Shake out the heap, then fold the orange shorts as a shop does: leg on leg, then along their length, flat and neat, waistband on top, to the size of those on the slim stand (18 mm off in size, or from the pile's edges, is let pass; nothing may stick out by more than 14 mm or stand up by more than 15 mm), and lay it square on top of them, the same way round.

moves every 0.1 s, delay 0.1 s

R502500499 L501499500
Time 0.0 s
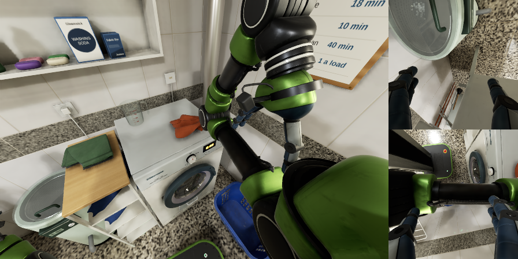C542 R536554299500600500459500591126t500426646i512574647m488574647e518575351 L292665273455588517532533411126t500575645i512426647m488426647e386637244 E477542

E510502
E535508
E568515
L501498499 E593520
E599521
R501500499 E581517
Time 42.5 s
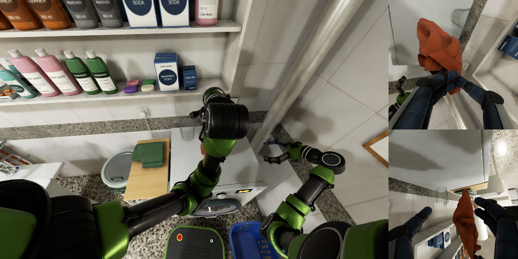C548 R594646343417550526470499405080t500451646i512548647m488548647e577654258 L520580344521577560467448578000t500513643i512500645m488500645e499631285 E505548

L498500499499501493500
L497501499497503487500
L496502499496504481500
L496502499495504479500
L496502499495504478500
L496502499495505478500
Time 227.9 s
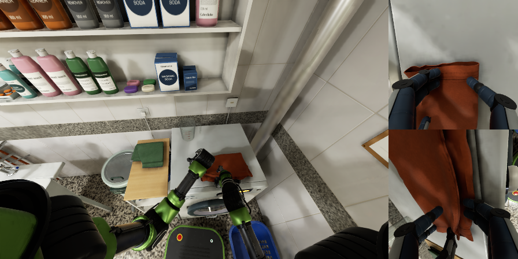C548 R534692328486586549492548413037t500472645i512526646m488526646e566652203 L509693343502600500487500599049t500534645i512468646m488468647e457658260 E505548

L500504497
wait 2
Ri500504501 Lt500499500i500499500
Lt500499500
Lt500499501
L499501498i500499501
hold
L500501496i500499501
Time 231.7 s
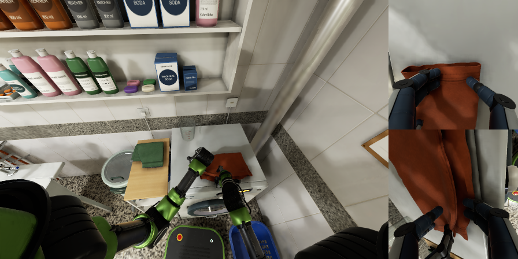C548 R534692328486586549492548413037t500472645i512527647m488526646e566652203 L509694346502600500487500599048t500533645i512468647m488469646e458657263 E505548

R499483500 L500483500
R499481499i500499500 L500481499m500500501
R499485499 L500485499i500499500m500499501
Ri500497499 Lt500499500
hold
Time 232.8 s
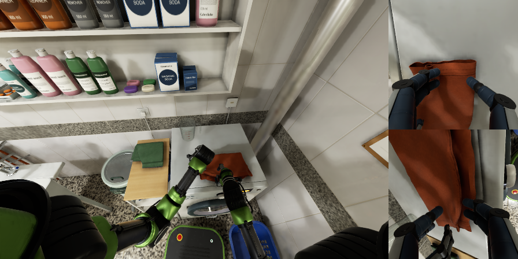C548 R534686328485587547492547412037t500472645i512526647m488526646e565653203 L509688346502600504487496599055t500537646i512464647m488464647e458657262 E505548

R501497501492500500500 L503489492515502499500t500525500i500474500m500474500
R501497501492500500500 L503488492516502499500t500525500i500473500m500475500
R501497502492500501500 L503489493516502499500t500521500i500480500m500476499
R500497502492500501500 L504489493516502499500t500513500i500486499m500485499
R500497502491500501500 L504489493516502499500t500508499i500493499m500492499
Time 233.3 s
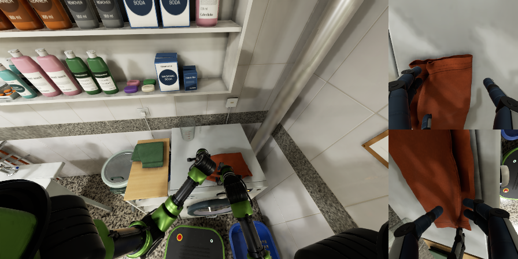C548 R534685328485591539492538408037t500472645i512526647m488526646e563654207 L511684344504597522489478597121t500569646i512431647m488430647e454659256 E505548

R501497502491500500500 L504489492516502498500
R501497501491501500500 L504489492516502498500
R501497501492500500500 L503489492517502498500t500501500i500499500
R501497501492500500500 L503489492517502499500
R501496502492500500500 L503490492517502499500
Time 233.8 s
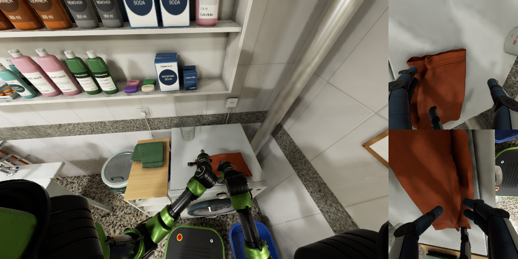C548 R535684329485595527492526404037t500472645i512526647m488526646e560657215 L512679342506589544491456589126t500575645i512426646m488426646e447660247 E505548

R501497502491500501500 L504490492516501499500
R501497502491500501500 L504490492516501499500
R500497501492500501500 L504490493515502499500
R500497501494500500500 L503492495511502499500
L501495496507501499500
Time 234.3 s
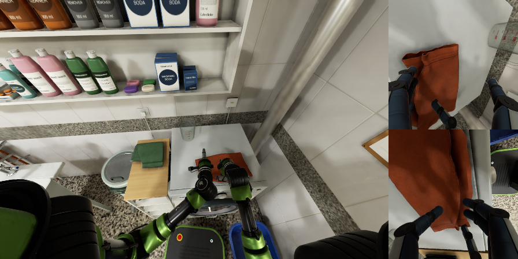C548 R535684330484597517492516402037t500472645i512526647m488526646e558658222 L514675340508579561492439579126t500575645i512426646m488426646e442660243 E505548

R500499499
hold
L500500499
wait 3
R500504499 L499504498
R500509500 L499508498
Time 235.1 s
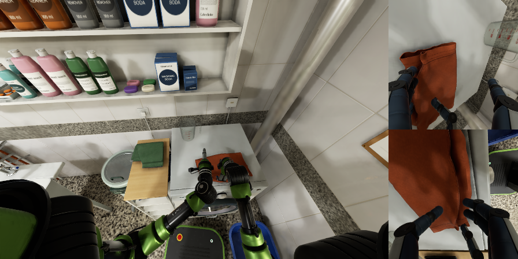C548 R535683330484598515492514401037t500472645i512526647m488526646e558659223 L514675340509577563492437577126t500575645i512426646m488426646e441659243 E505548

R500514500 L499512497
R499515500 L499513497
R499515500 L499514496
R499515500 L500514496
R500515500 L500514496
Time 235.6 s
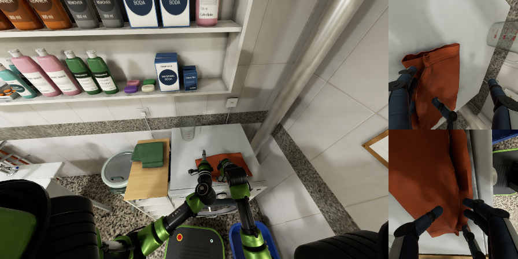C548 R535689330484598515492514401037t500472645i512526647m488526646e558658222 L514680339508577563492437577126t500575645i512426646m488426646e440659242 E505548

R500515500 L500513497
R500511499 L500510497
hold
hold
hold
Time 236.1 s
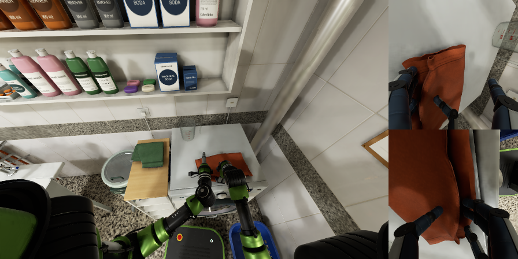C548 R535693330484598515492514401037t500472645i512526647m488526646e558658221 L514684338509577563492437577126t500575645i512426647m488426646e439659242 E505548

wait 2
Rt500504500i500495500m500496500
hold
Rt500504500i500495500m500496500 Li500498499
Rt500504500i500495500m500496500
Rt500504500i500495500m500496500
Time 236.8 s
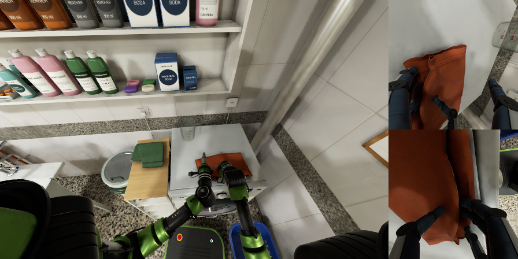C548 R535693330484598515492514401028t500476645i512521647m488522646e558658221 L514684338509577563492437578126t500575645i512427647m488426646e439659242 E505548

Rt500504500i500495500m500496500 Li500497499
Rt500504500i500495500m500496500
Rt500504501i500495500m500496501
Rt500504501i500495500m500496501
Rt500504500i500494500m500495500
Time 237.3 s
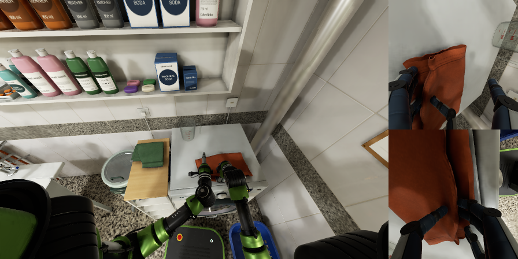C548 R535693330484598515492514401017t500482645i512515647m488517647e558658221 L514684338509577563492437578126t500575645i512427647m488426646e439659242 E505548

Rt500506500i500494500m500494500 Li500497499
Rt500506500i500494500m500494500
Rt500505500i500494500m500494500
Rt500506500i500494500m500494500
Rt500506499i500494499m500494499 Li500497499
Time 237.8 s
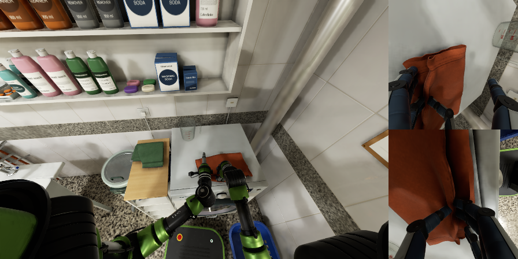C548 R535693330484598515492514401002t500489646i512507647m488509647e558658221 L514684338509577563492437578126t500575645i512426647m488426646e439659242 E505548

Rt500506499i500494499m500494499
Rt500502499m500493499
Rm500493499
Rt500510496i500492496m500493497
Rt500523489i500483491m500485492
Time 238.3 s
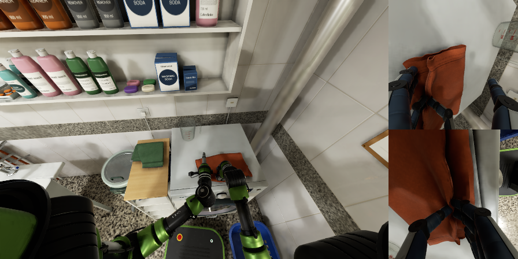C548 R535693330484598515492514401000t500489647i512504648m488505648e558658221 L514684338509577563492437578126t500575645i512426647m488426646e439659242 E505548

Rt500533479i500475484m500476485 Li500496498
Rt500534477i500472483m500474484
Rm500476485
Rt500532478
hold
hold
hold
hold
hold
Rt500531479
Li500497499
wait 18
R500494500
R500488501
R500482501
